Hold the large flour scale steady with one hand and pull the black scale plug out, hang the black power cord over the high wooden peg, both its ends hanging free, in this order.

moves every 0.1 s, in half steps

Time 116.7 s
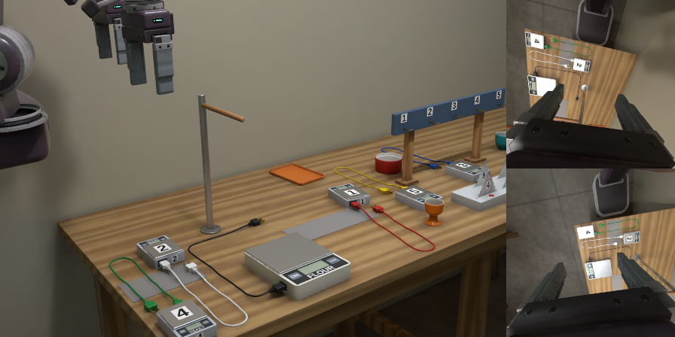C520 R458556512500600500443499582094e402460504 L426557589499600500443499582094e367463583

R498498500 L498498500
B500497500
B499488500
B498476500
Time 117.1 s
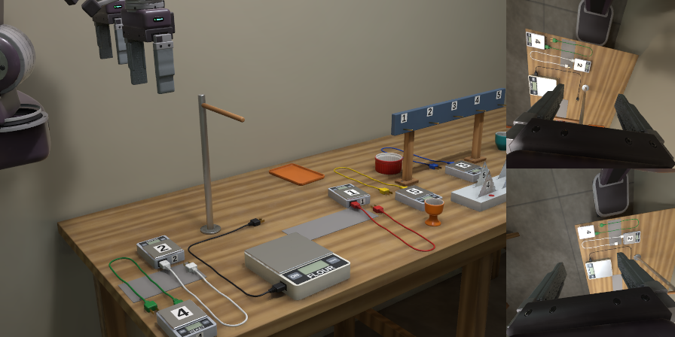C520 R459556511500600500443500582094e403460503 L427557587499600500443500582094e368463581

B497463500
B496453499
B496446499
B495441499
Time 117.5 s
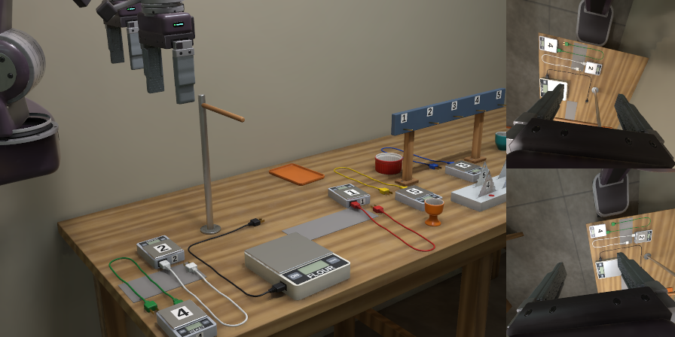C520 R471556491499600501443499582094e413460486 L438557568499600500443499582094e378463565

B495439500
B495439500
B496441499
B496446499
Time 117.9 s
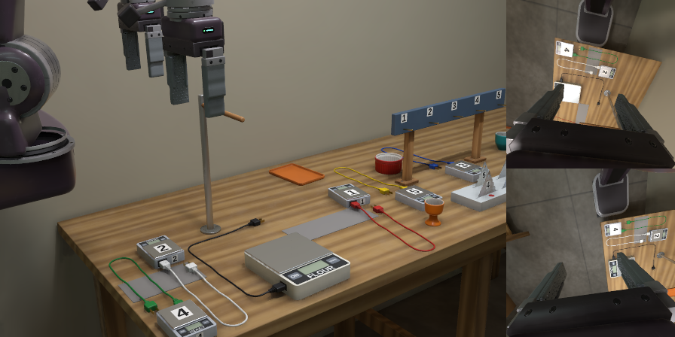C520 R483556469499600501443499582094e425460464 L451557546499600500443499582094e391463543

L498500500 B496455500
B497464500
B498476500
B499489499
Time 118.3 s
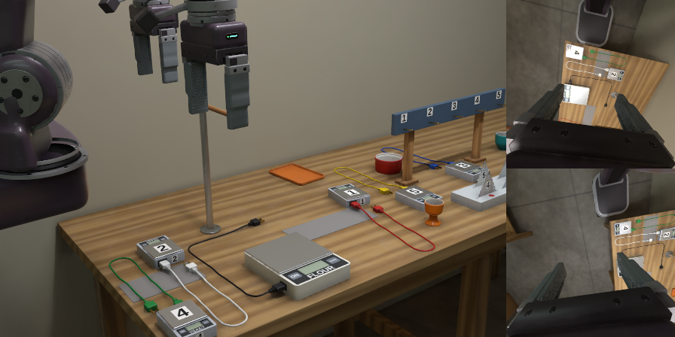C520 R490556457499600501443499582094e433460451 L458557533499600500443499582094e398463530

hold
hold
hold
hold
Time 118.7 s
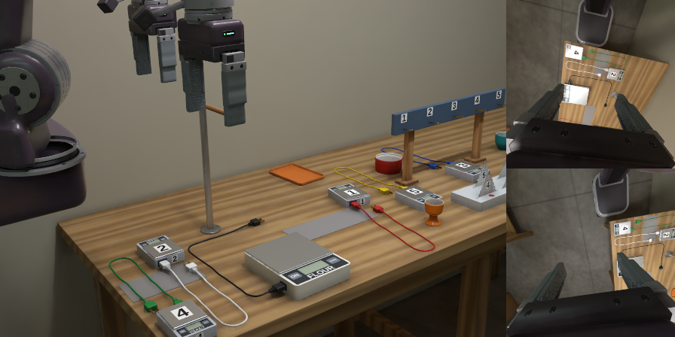C520 R489556459500600500443500582094e433460450 L457557535499600500443500582094e399463529

hold
hold
hold
hold
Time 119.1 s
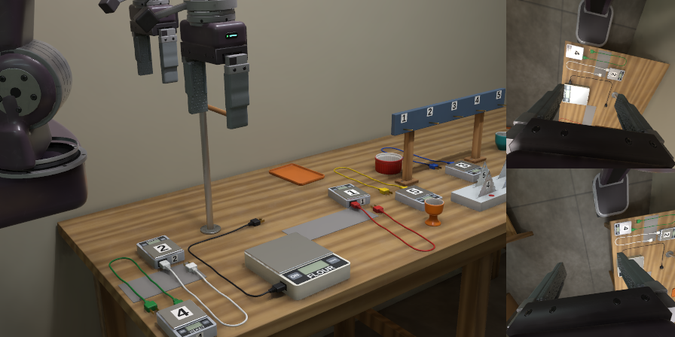C520 R490556458499600501443499582094e434460450 L458557534499600500443499582094e399463529

hold
hold
hold
Re496508499 Le500498500
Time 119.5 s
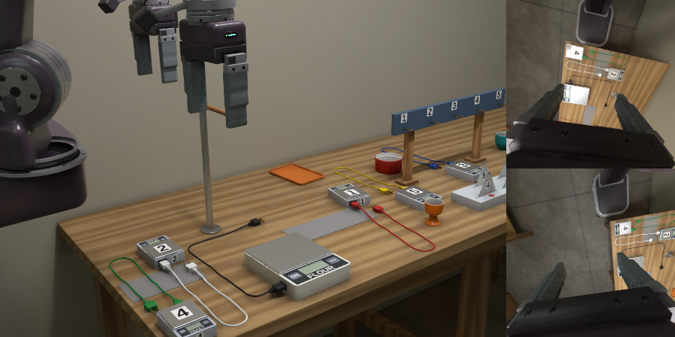C520 R490556458499600500443499582094e433460450 L458557534499600500443499582094e399463529

hold
R497502503500500500460e494512499 L500504502500500500466e500498500
R498510509500498498460e498510500 L505510505500500498500e509502502
R503524520501496494460e507508503 L513524511501500494500e517506504
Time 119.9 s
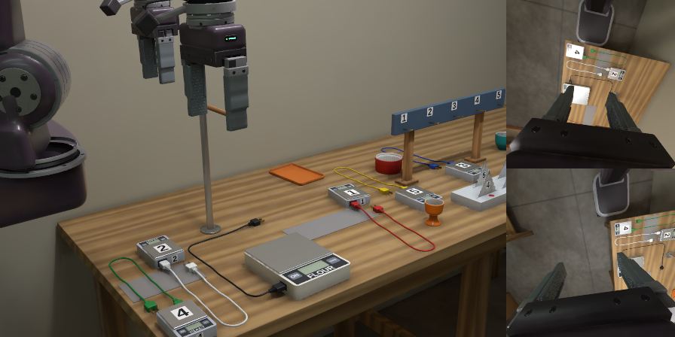C520 R490558459500600500442500582094e433462450 L459558535500600500443500582060e400463529

R508542533502494491500 L525540521502502489500e529512508
R511560545505494486500 L539558528501502487500e544520512
R513576556507492484470 L551574535502502483500e557528517
R513586565508492482500 L557584540504502481500e566534519
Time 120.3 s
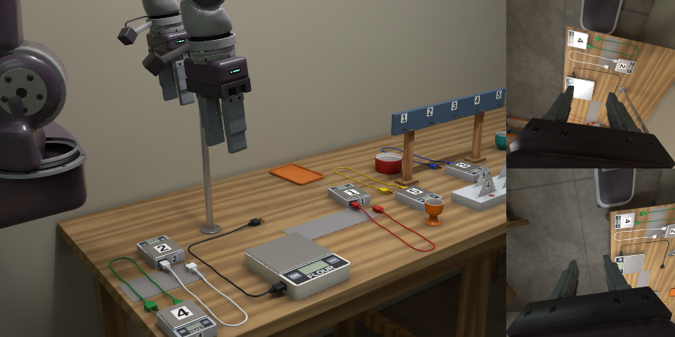C520 R493572469509600503439503579046e440465452 L468572541510600501445505583060e409467532

R514590569510492481500 L557588542506504480500e567542521
R512590569512492483500 L557588542508504480500
R510588570512494483500 L559586542509506477500
R512586567515494484500 L557584540509506477500
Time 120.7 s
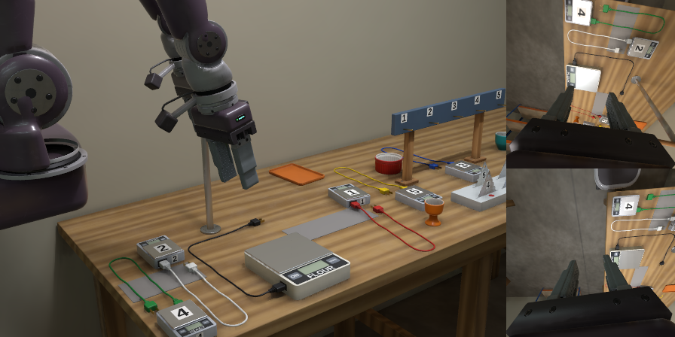C520 R496592483520597510436506576046e454472461 L481591549523597505449508586060e424478537

R509580564515496484500 L552580537508504480500
R508574560513498487500 L547572534508504482500
R504558552512498489500 L537560528507504486500
R502548543512498491500 L531548519507504488500
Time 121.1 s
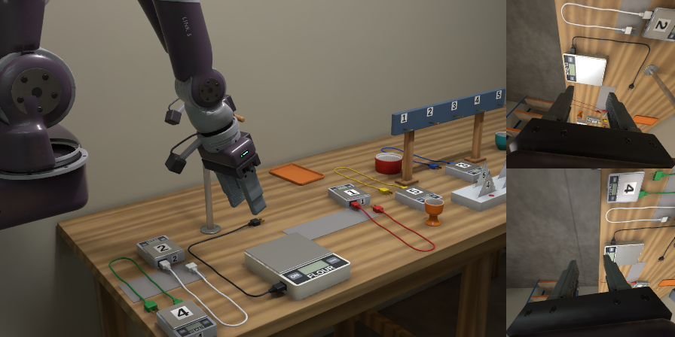C520 R499607494528594518435505576046e462486470 L490606556533594508452509587060e435490542

R500544537510498491500 L529544518505504488500
R503540532509500494500 L526542516505504488500
R506532523507500494500 L522534513504504491500
R503526522507500494500 L516526508504504493500
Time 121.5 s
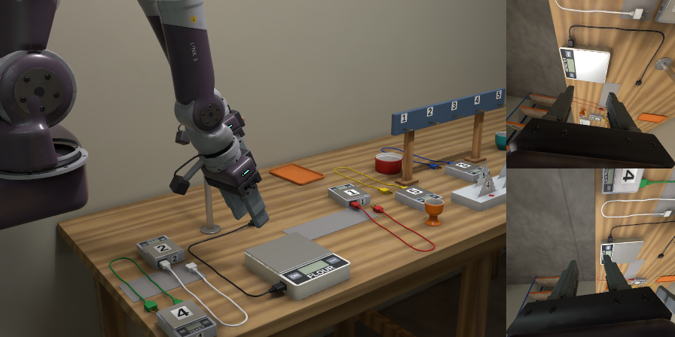C520 R500615500532592523435504576046e467494476 L496614559539591510456509589060e441499544

R499522521507500496500 L514522505
R498520519505500497500 L511522504503502495500
R500520516505500497500 L511522504503502493500
R500522518505500497500 L514522505503504493500
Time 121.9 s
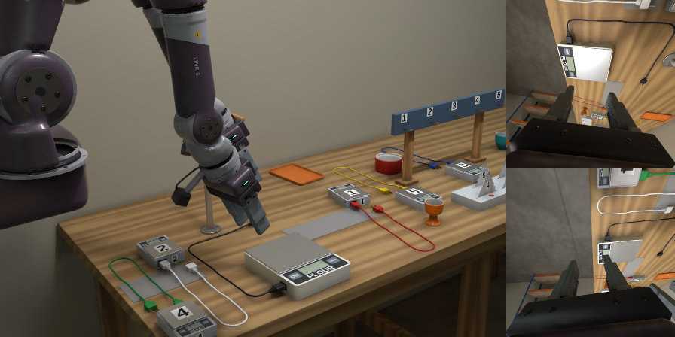C520 R500620504534590526435503576046e469499479 L499620560543590511458509590060e443504545

R502522518505500497500 L514522505503504495500
R503538528505500497500 L525538509506504492500
R507562548507502494500 L542566513509508486500
R510582561506504492500 L553588514510510483500
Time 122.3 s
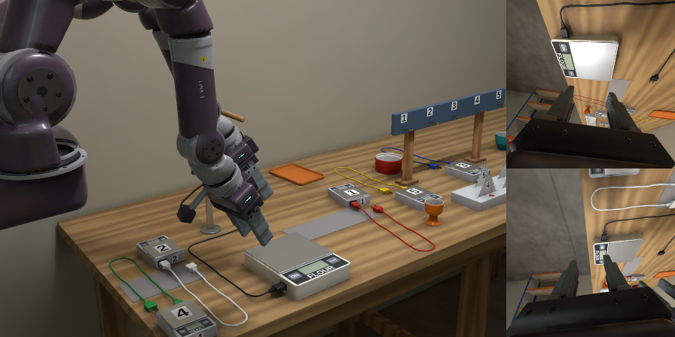C520 R502631512537588529436502577046e472509485 L506631562549586513462508592060e448515546

R511590563503506495500 L555594516511510485500
R511592563501508498500 L555592516512512489500
R508590562501508498500 L557588515509512494500
R505582556501508498500 L555578514508510498500
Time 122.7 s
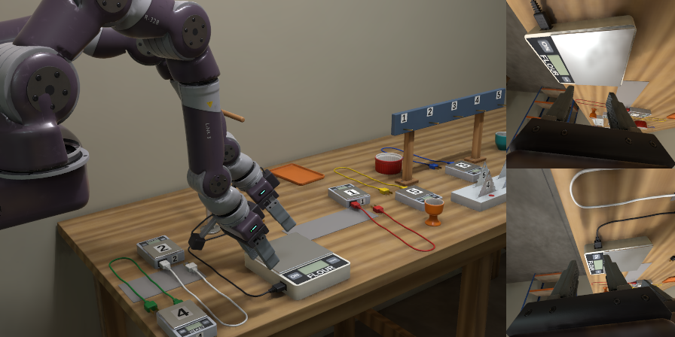C520 R505650525541587528441502580046e473530497 L519651565555582514470503595060e452540547

R505568548504506499500e472588503 L548564513506508501500e480622492
R502550536504504501500e464576478 L539546509504506499500e456624488
R499530523 L524526505504504499500e445616484
R499516513 L510514500
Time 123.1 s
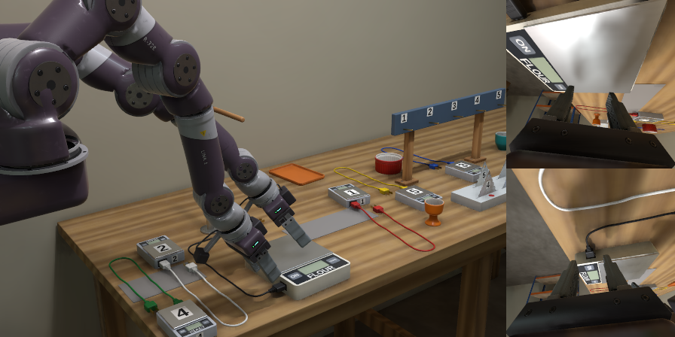C520 R506661532541587528443501582046e468544497 L526660567555582515474500597060e445564545

R499506506502500500500
L500500500
hold
hold
hold
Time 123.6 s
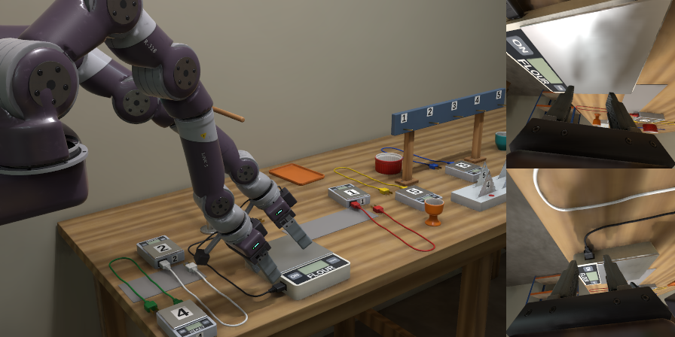C520 R506661533541587529443500582046e467546497 L527660567555582515474500597060e443567545

hold
R498496499 L496494499
hold
R498496499
hold
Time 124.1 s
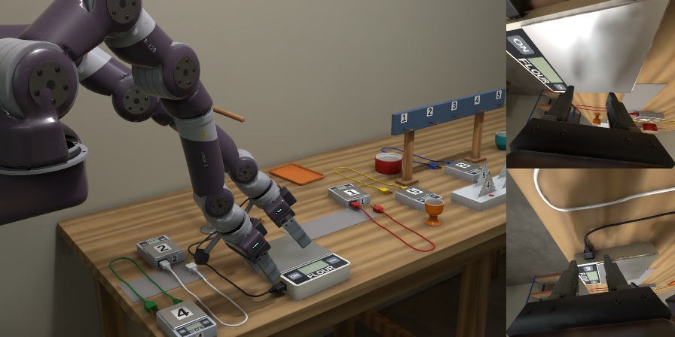C520 R506661533541587529443500582046e467545497 L526660567555582515474500597060e443567545

hold
hold
L497500497
L497504497
L496506499
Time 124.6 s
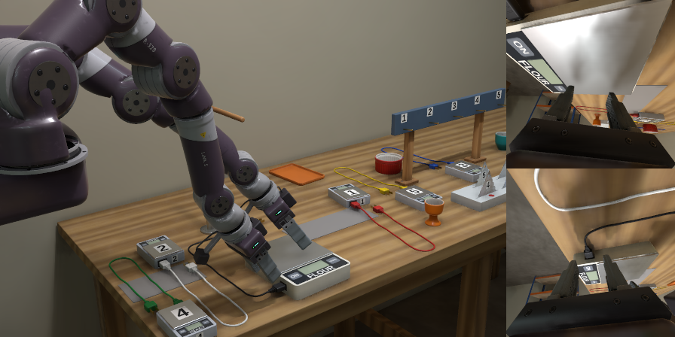C520 R506661533541587529443500582046e467545497 L526661567555582515474500597060e443567545

L496506499
L498506499
L498506499
L498504499
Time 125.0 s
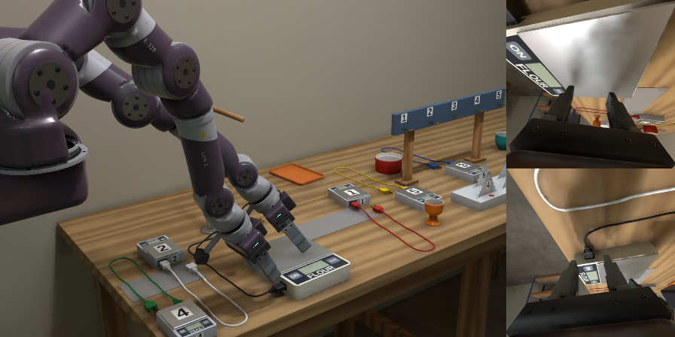C520 R506661533541587529443500582046e467545497 L526663567555582515474500597060e443570545

L498504499
L498504499
L498502499
L498502499
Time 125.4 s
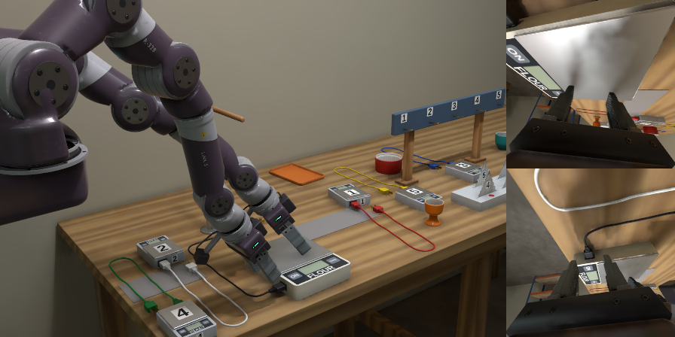C520 R506661533541587529443500582046e467545497 L526664567555582515474500597060e442571545

L498502499
L498504499
L496504499
L496504499
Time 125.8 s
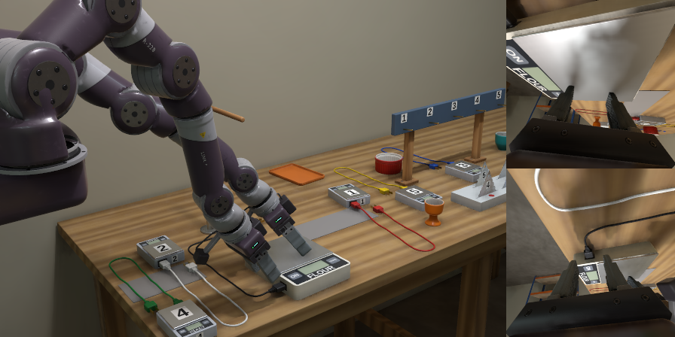C520 R505661532541586529443500582046e467545497 L526665567555582515474500597060e442573545

L496506499
L498498499
hold
hold
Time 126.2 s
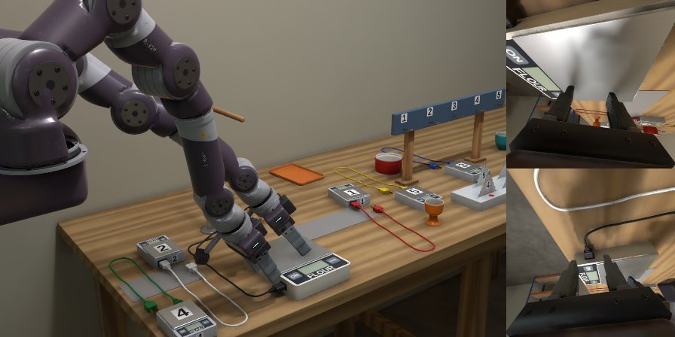C520 R506661533541587529443500582046e467546497 L526665567555582515474500597060e442573545

hold
hold
hold
R500502500 L496500499
R502508500 L496502499
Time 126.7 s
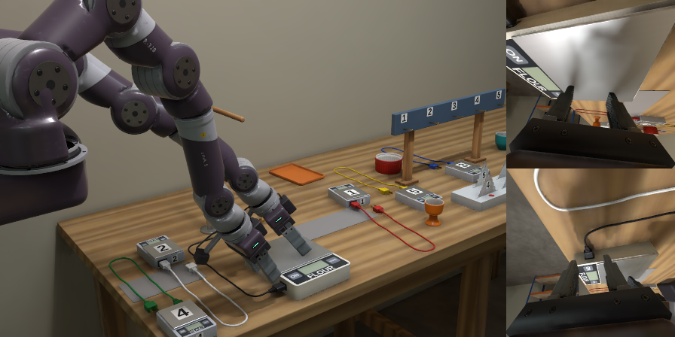C520 R506661533541587529443500582046e467546497 L526665567555582515474500597060e442573545

R508518500 L497504497
R511526504 L497506497
R511530504500498500500 L498510499
R509530502
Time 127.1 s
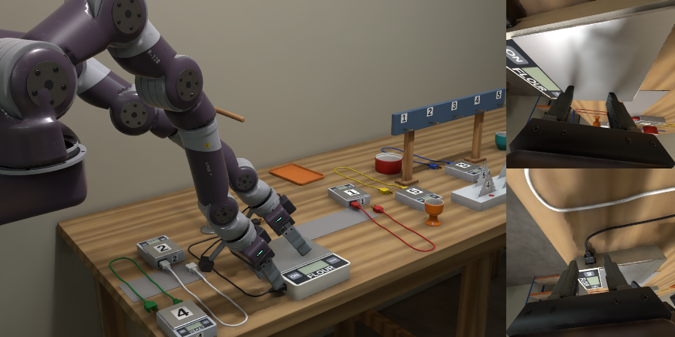C520 R508666533541587529443500582046e469551497 L526665567555582515474500597060e442574544

R507528503 L496512499
R507526503
R504518501
R500512502
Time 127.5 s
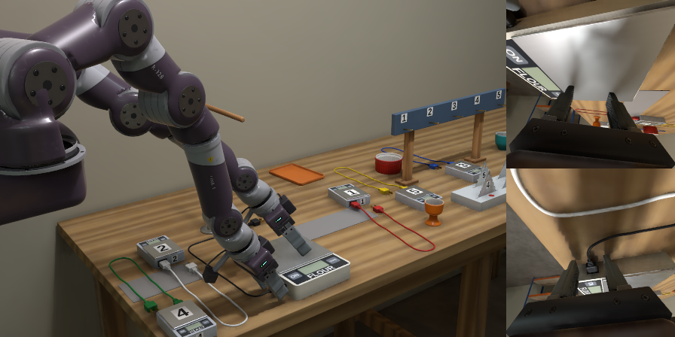C520 R509672534541587529442500582046e470558497 L526665567555582515474500597060e442574545

hold
R500502500
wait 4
R500500502
hold
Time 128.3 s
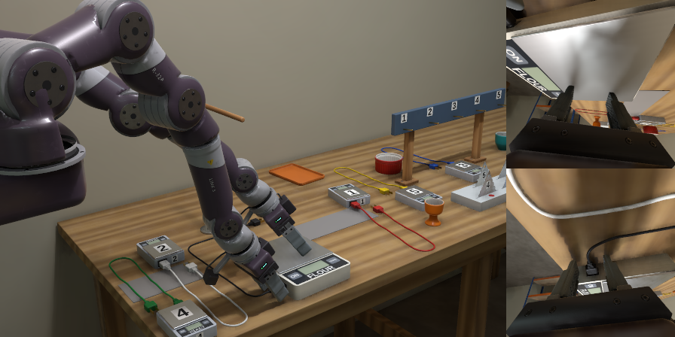C520 R509673534541586529442500582046e470559497 L526665567556582515474500597060e442574545

R500500502
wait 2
R500500500500500500460 L498516499
R500500500500500500460 L496520499
R502500500500500500460
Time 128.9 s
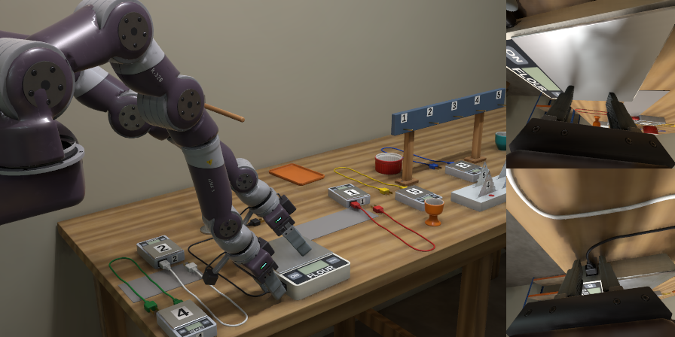C520 R509673534541586529442500582019e469559497 L526665567556582515474500597060e442575545

R502500501500500500481
R500500500
R495500497
R490500494
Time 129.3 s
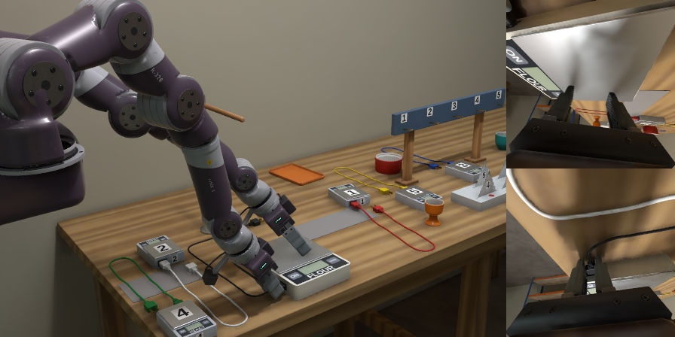C520 R509673534541586529442500582019e469559497 L526665567556582515474500597060e442575545

R483500488
R475500483
R473500482
R480500486
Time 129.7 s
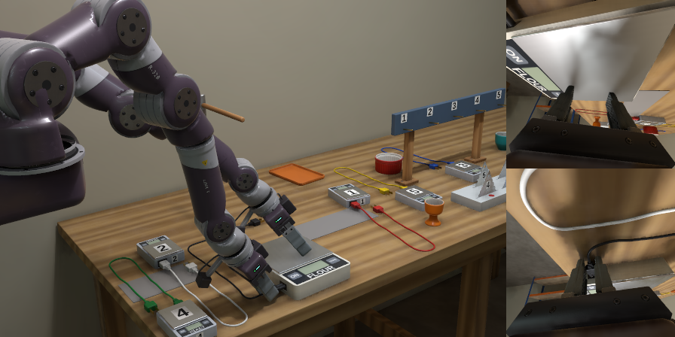C520 R505672531542586529443500582019e468558496 L526665567556582515474500597060e442575545

R493502496
hold
hold
hold
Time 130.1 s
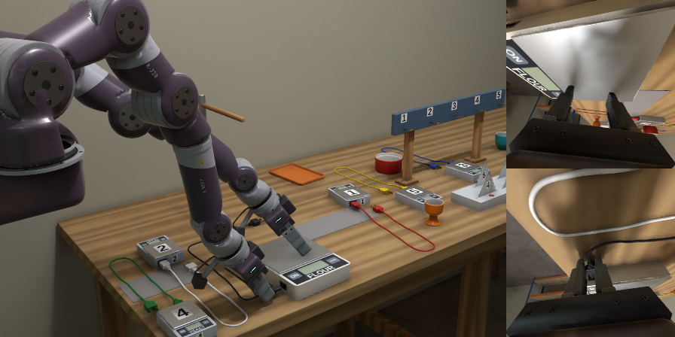C520 R504673530541586529442500582019e467557496 L526665567556582515474500597060e442575545

hold
hold
hold
R504502501
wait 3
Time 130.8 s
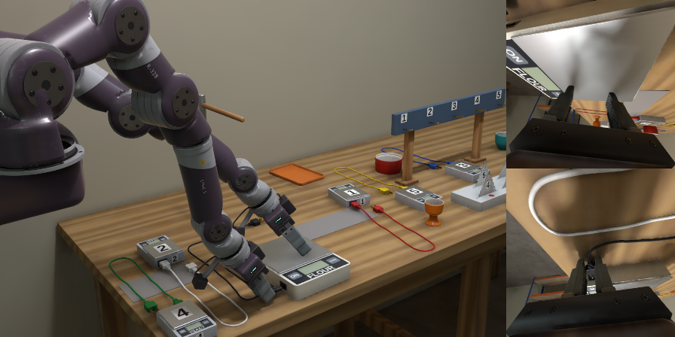C520 R504673530541586529442500582019e467558496 L526665567556582515474500597060e442575545

R502492501 L498510499
R502480501500500502500 L496496499
R503456503504498501500 L489470498
R499436502510498498500 L477442499
